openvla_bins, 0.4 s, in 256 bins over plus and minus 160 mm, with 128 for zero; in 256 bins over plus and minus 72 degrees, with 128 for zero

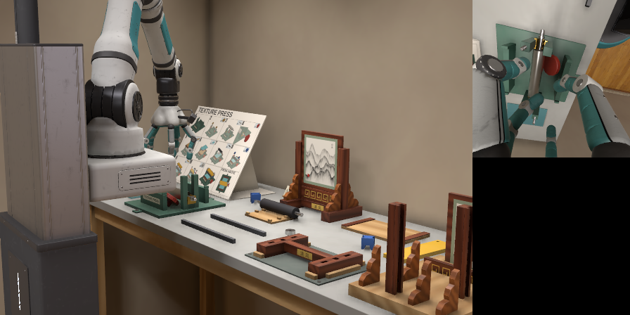R -200 -7 1956, 0 98 18, -100 -2 8, 133, tips 0 -59 146, 19 -6 145, 48 66 147, -48 66 147, -19 -6 145. Base. Camera 494, 0 -99 -17

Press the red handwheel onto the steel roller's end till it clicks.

123 146 135 126 112 125 214 128 128 128 128 128 128 128 128 128 128 128 128 128 128 128 128 128 128
